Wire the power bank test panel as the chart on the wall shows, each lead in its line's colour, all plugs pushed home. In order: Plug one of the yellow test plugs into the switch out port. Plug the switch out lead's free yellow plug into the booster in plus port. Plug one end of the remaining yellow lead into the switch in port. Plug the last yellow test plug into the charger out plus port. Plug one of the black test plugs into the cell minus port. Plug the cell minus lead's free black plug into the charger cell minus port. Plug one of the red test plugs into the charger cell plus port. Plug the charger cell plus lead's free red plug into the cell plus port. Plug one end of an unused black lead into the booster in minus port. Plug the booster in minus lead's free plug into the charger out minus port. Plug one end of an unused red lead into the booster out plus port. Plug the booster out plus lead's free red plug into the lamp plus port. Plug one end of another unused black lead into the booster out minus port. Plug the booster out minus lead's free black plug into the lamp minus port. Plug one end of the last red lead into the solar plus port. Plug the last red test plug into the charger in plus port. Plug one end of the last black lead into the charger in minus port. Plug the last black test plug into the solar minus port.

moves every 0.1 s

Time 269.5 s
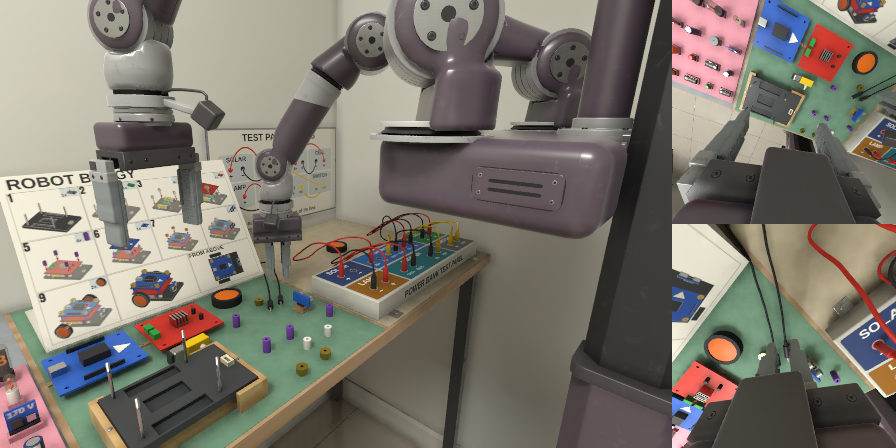C515 R474579426500600500597500525019e519469424 L449536360500600500547500588094e492423357

R502499499
hold
hold
hold
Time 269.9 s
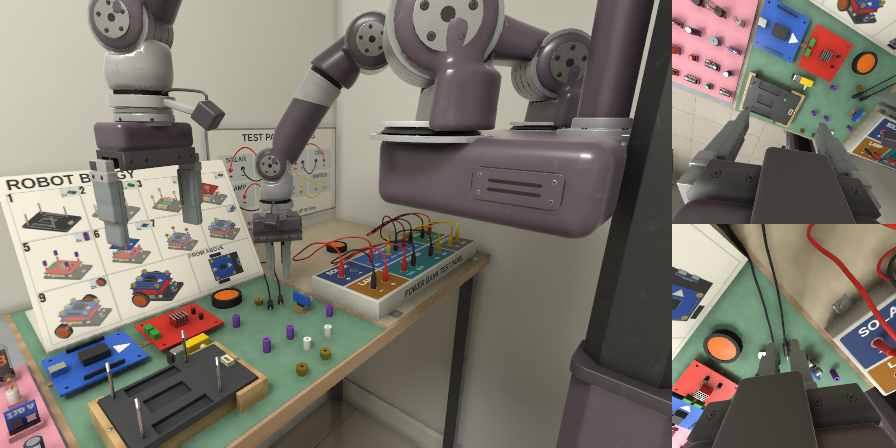C515 R474579426500600500597500525019e519469424 L449536360500600500547500588094e492423357

R504513494500503500497
R506525489500506500496
R505525491
R502517497
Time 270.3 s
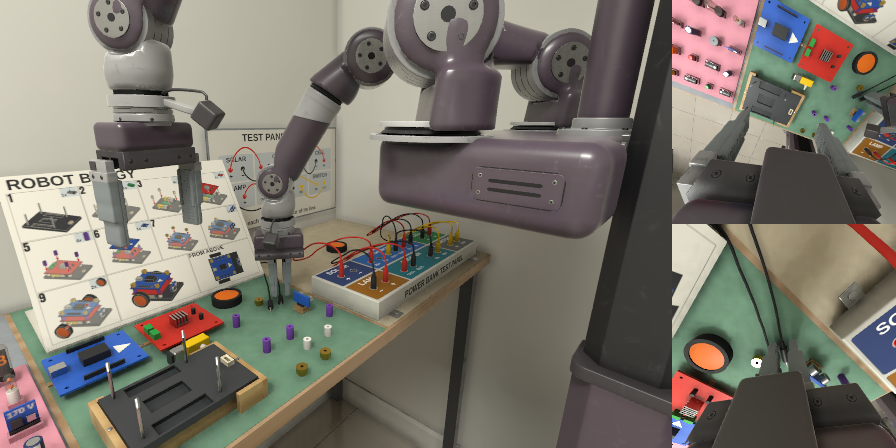C515 R475587422500600500598500520015e519475422 L449536360500600500547500588094e492423357

R501510500
hold
R501500500
R501499500500500501497
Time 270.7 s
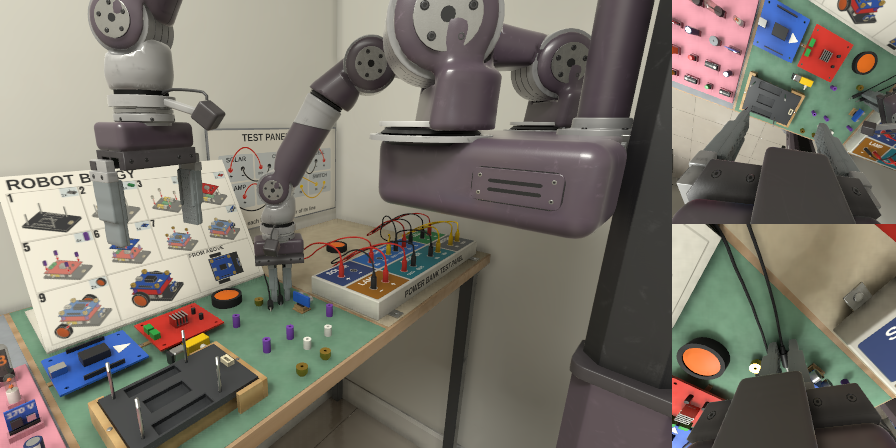C515 R475589422500600500598500520014e519478422 L449536360500600500547500588094e492423357

hold
R501499500500500500497
hold
R501496501
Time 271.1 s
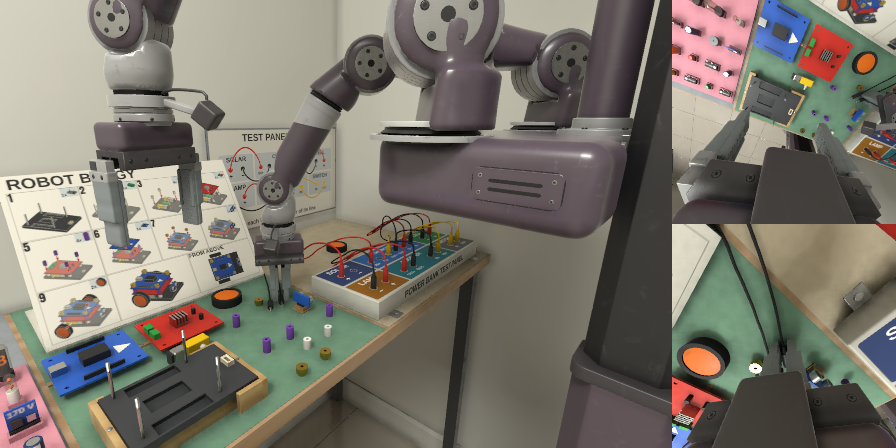C515 R475589422500600500598500520011e519478422 L449536360500600500547500588094e492423357

R499478504
R496460508
R493455518501497501496
R492460529501492502509
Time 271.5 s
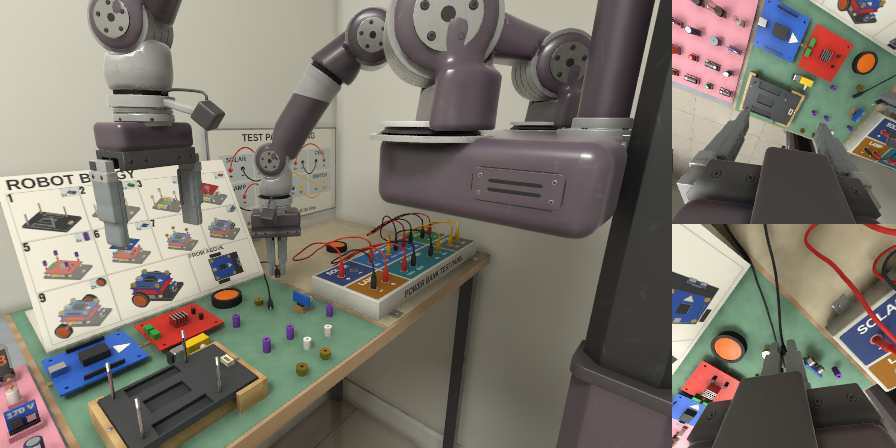C515 R473574428498600500597502524011e520467424 L449536360500600500547500588094e492423357

R493466539501489503500
R496473543501489503500
R507482544502489503500
R520489544502488503500
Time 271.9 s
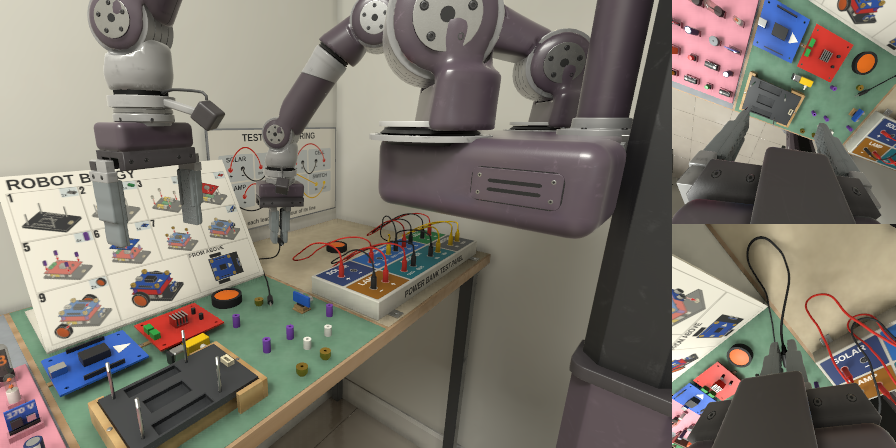C515 R473565446493600501592506540012e523458434 L449536360500600500547500588094e492423357

R529494543503488503500
R531496542503488503500
R532498541504488502500
R532500541504488502500
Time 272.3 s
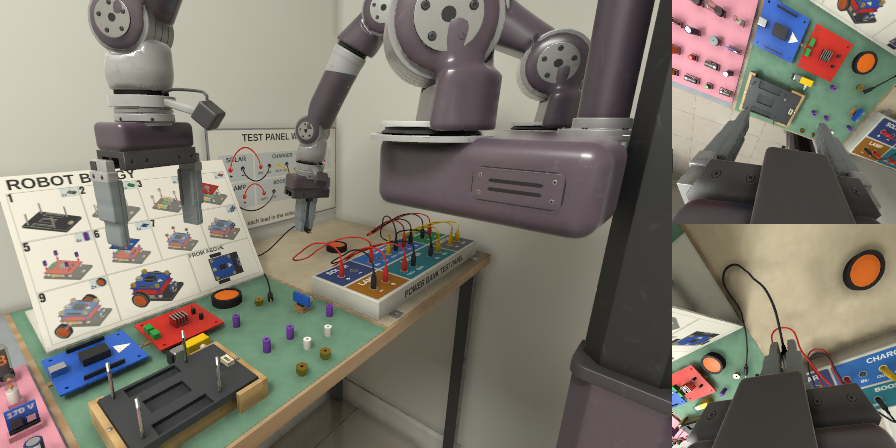C515 R486564464489599504583507556012e529451446 L449536360500600500547500588094e492423357

R534505538505489501500
R536512534505489501500
R537521527505488501500
R538528518505488501500
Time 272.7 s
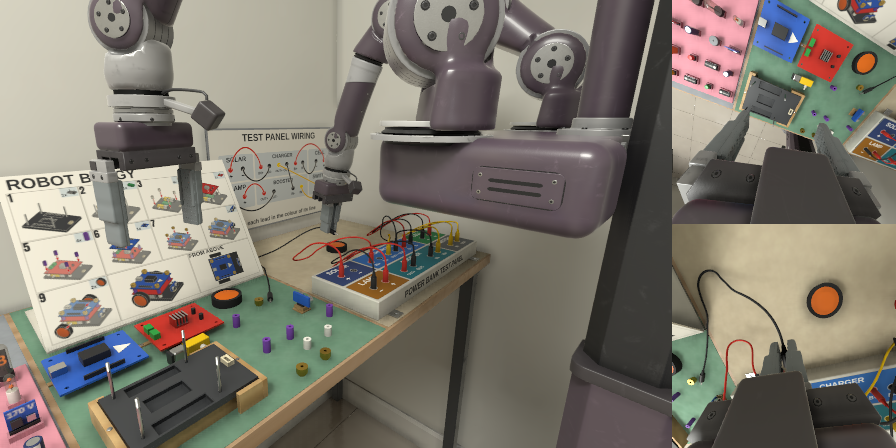C515 R501570477486599508572505570012e535451456 L449536360500600500547500588094e491423357

R539530505505489502500
R537529494505489502500
R528521489503492501500
R519512489501496501500
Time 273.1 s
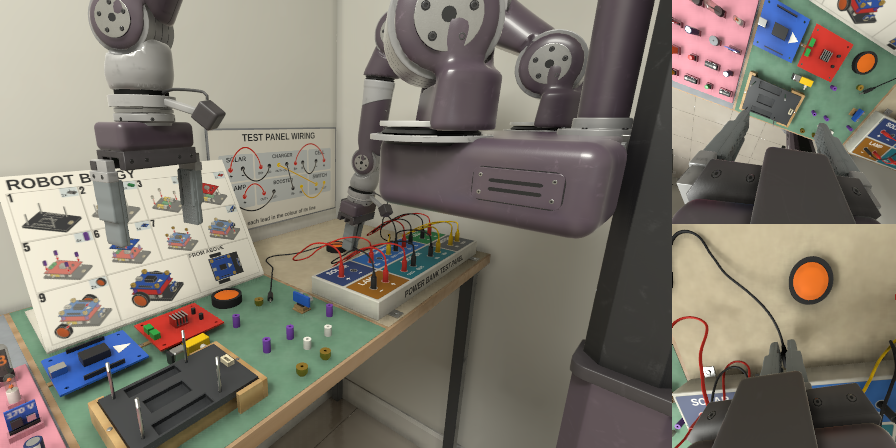C515 R513581475483598511562502579012e538458460 L449536360500600500547500588094e491423357

R512503492
R509497494
R507493495
R507491494500500499509
